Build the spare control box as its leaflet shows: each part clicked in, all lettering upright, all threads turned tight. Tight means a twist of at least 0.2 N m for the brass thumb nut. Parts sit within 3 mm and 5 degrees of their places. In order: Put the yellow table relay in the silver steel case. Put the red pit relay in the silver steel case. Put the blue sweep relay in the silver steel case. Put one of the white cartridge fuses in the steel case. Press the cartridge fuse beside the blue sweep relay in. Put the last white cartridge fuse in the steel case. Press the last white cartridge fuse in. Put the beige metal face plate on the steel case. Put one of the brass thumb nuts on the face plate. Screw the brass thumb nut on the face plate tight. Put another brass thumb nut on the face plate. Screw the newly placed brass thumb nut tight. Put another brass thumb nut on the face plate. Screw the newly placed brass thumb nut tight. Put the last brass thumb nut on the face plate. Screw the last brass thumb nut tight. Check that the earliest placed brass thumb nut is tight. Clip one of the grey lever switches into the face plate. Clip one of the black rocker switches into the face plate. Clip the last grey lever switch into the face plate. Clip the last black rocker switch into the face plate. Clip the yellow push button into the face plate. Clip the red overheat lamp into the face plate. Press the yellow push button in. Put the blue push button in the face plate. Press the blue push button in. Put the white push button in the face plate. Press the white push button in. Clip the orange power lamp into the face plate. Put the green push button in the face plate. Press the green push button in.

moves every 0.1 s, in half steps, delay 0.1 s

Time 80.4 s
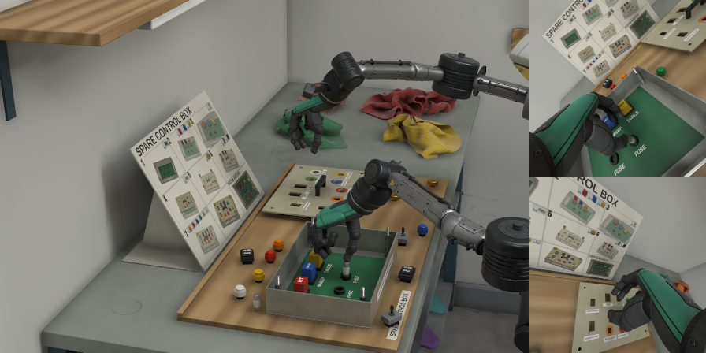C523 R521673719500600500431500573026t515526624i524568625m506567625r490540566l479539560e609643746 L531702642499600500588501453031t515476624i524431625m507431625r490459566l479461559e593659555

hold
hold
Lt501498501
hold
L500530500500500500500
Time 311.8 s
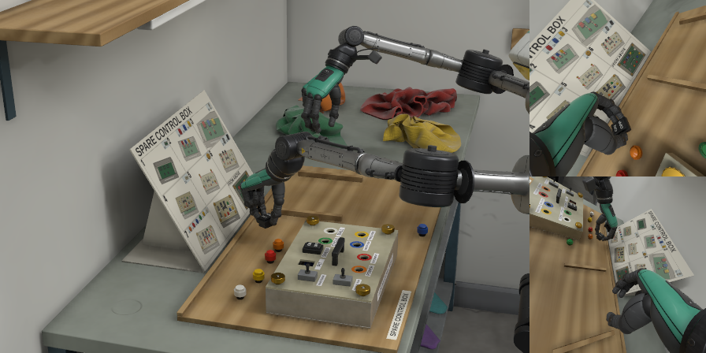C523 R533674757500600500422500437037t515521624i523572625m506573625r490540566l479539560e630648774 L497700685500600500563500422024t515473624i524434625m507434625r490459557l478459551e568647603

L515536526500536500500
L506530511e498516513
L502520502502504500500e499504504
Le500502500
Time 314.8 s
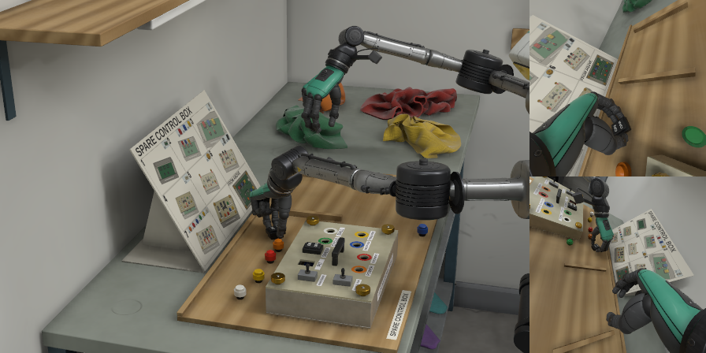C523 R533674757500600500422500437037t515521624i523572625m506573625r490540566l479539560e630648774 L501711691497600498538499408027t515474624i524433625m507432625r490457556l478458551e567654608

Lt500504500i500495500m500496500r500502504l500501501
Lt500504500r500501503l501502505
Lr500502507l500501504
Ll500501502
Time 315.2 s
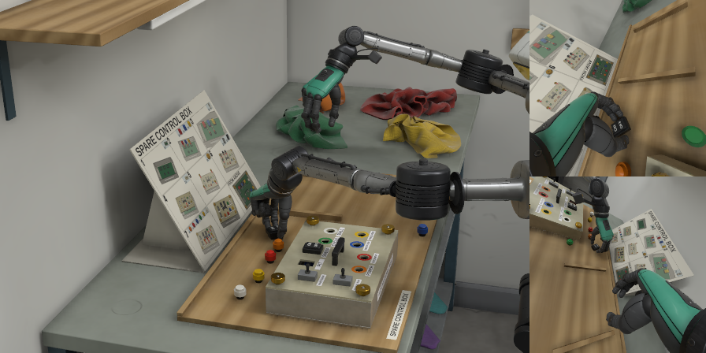C523 R533674757500600500422500437037t515521624i523572625m506573625r490540566l479539560e630648774 L501711691497600498538499408036t515479624i524427625m507428625r490458559l479460554e567654608

Lr500500504l500500502
Lm500499500r500500502
L500496500r500500502
L500492500l500500502
L500484500r500501502
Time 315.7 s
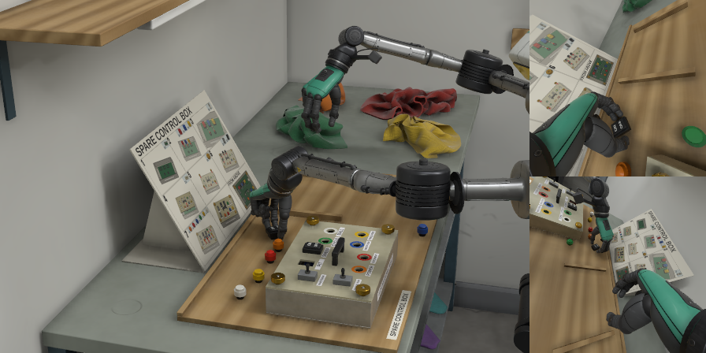C523 R533674757500600500422500437037t515521624i523572625m506573625r490540566l479539560e630648774 L501711691497600498538499408038t515479624i524427625m507427625r490459565l478460557e567654608

L500478500
L500474500l501500501
L500476500
L502484500
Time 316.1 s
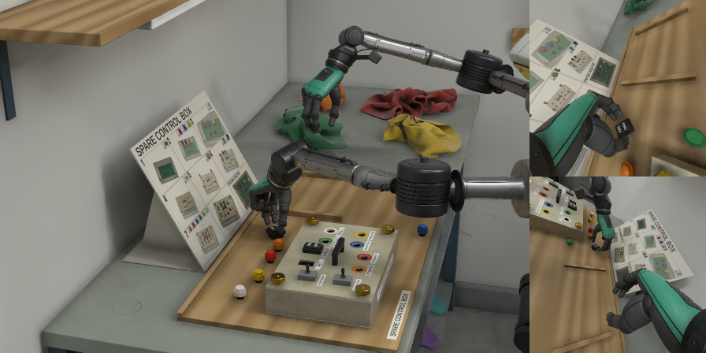C523 R533674757500600500422500437037t515521624i523572625m506573625r490540566l479539560e630648774 L501707691497600498538500408038t515479624i524427625m507427625r490460566l478460559e567653608

hold
hold
hold
L500492500500492500500t500505500i500495500m500495500
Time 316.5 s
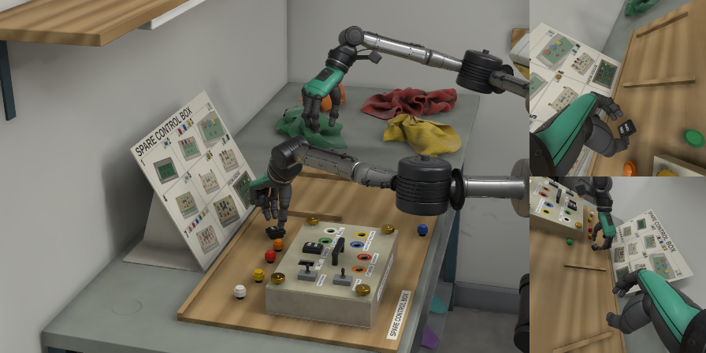C523 R533674757500600500422500437037t515521624i523572625m506573625r490540566l479539560e630648774 L501705691497600498538499408038t515479624i524427625m507427625r490460567l479460559e567652607

L500486500500480500500
L500486500500458500500e504464491
L500490500502438498500e505452497
L500492498502426498500e508446509
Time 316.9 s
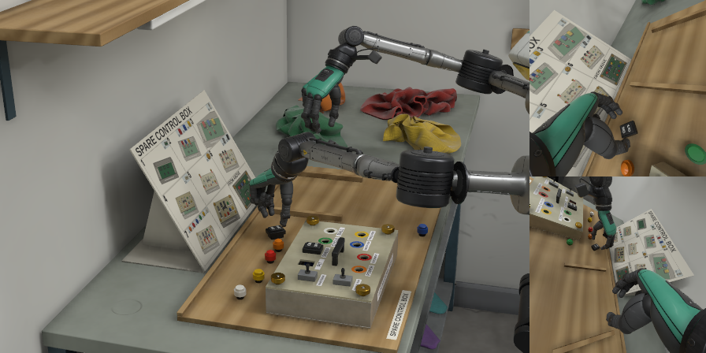C523 R533674757500600500422500437037t515521624i523572625m506573625r490540566l479539560e630648774 L501703691498600498558499419047t515484624i524422625m507422625r490460567l479460559e567648606

L500494500502420498500
L500496500500418500500
L500500500500418500500
L498500500500416500500
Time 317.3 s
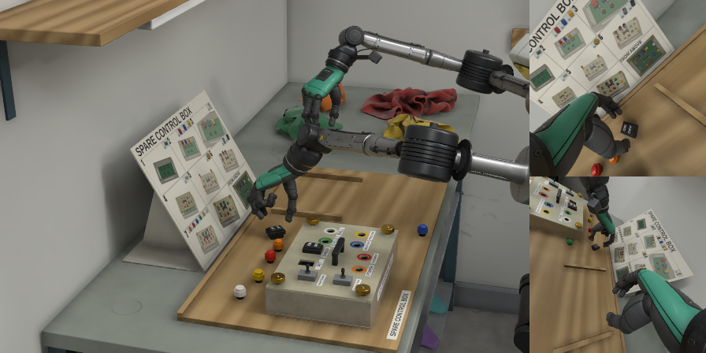C523 R533674757500600500422500437037t515521624i523572625m506573625r490540566l479539560e630648774 L501702691500600498594499465048t515484624i524422625m507422625r490460567l479460559e569638611

L498502500500418502500e507492568
L500504500500428502500
L500506500500440500500e503522555
L502508500500458500500
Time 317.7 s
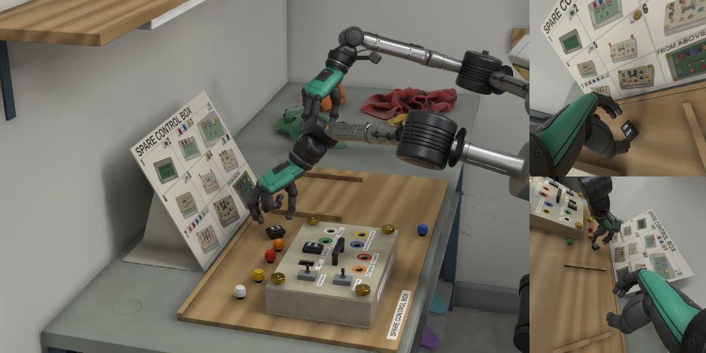C523 R533674757500600500422500437037t515521624i523572625m506573625r490540566l479539560e630649774 L501703691500600500598500521048t515484624i524422625m507422625r490460567l479460559e570636623

L502512500500476500500
L502508500500490500500
hold
hold
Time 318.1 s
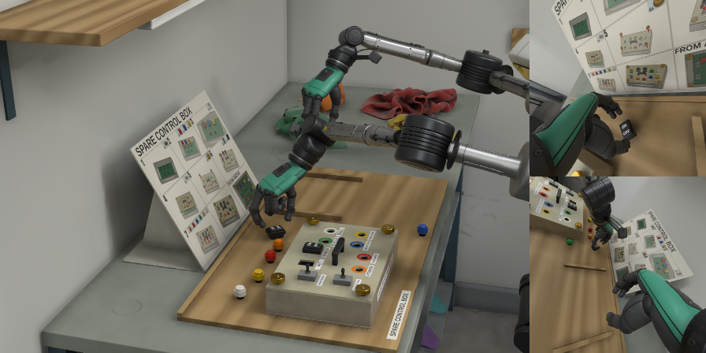C523 R533674757500600500422500437037t515521624i523572625m506573625r490540566l479539560e630648774 L501704691500600500593500536048t515484624i524422625m507422625r490460567l479460559e571640629

hold
L502508502500498500500
L502516502500496500500
L502522502
L502524500500498500500e496520501
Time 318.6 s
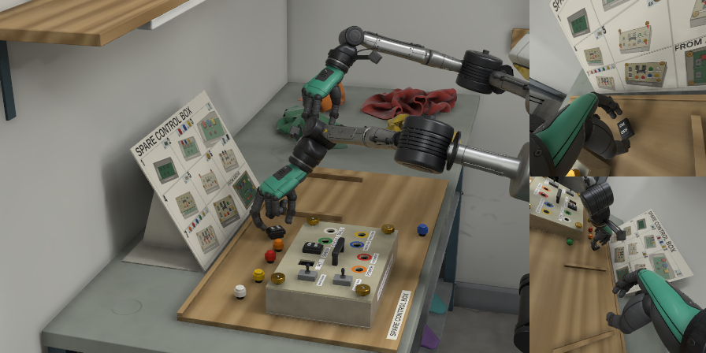C523 R533674757500600500422500437037t515521624i523572625m506573625r490540566l479539560e630648774 L501707691500600500593500538048t515484624i524422625m507422625r490460567l479460559e570641630

L502520500e496520499
L500512500e498516498
L500504500e498510498
hold
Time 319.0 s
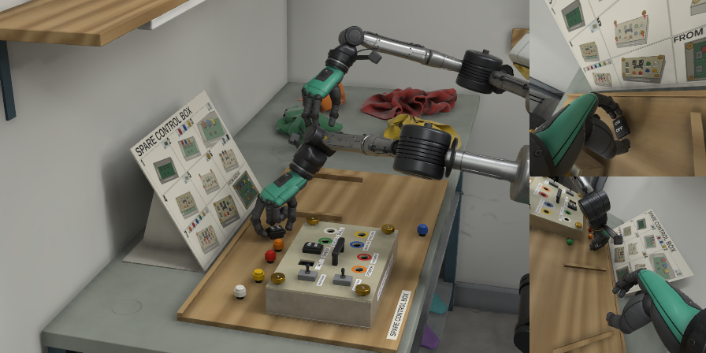C523 R533674757500600500422500437037t515521624i523572625m506573625r490540566l479539560e630648774 L501711691500600500592500539048t515484624i524422625m507422625r490460567l479460559e570645630

hold
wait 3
Lt500494500i500505500m500505500
hold
Li500505500m500505500
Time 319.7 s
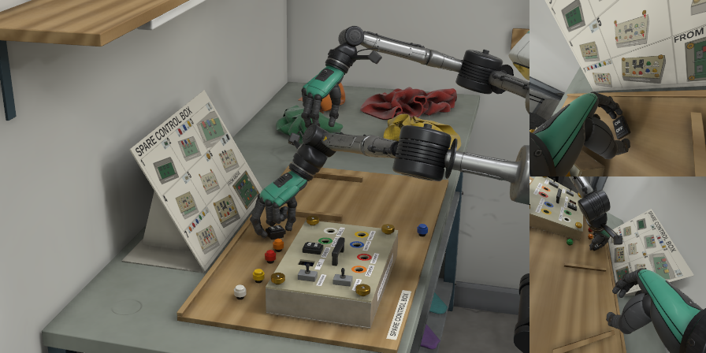C523 R533674757500600500422500437037t515521624i523572625m506573625r490540566l479539560e630648774 L501711691500600500592500539045t515483624i524423625m507423625r490460567l479460559e570645630

Lt500496500i500505500m500505500
Li500505500m500505500
Lt500501500i500501500m499500500
Lt501495499i499501499m499501499r500499499
Lt501490498i499503499m500503499r500500497l500500498
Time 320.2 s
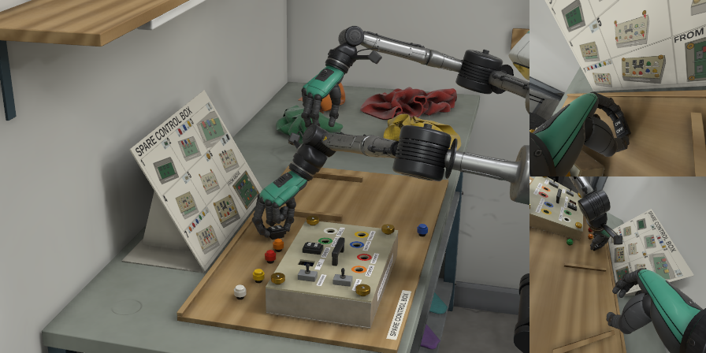C523 R533674757500600500422500437037t515521624i523572625m506573625r490540566l479539560e630648774 L501710691500600500592500539036t515480625i524429626m507429626r490460567l479460559e570645630

Lt501488498i499505499m500505499
Lr500500497l501500497
L500492500i500507499m500506498r500500497
L500478500r500500497l500500498
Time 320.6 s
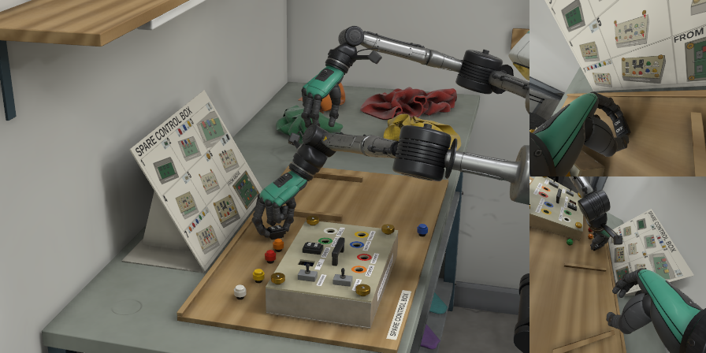C523 R533674757500600500422500437037t515521624i523572625m506573625r490540566l479539560e630648774 L501711691500600500592500539034t515477624i524428625m506428625r490460564l479460557e570645630

L502454491500502500500r500500497l500500498
L506428478500506500500t500489498i499506499r500500497l500500498
L510418455500514500500
L518424427500524500500r500499497l500499498e505444393
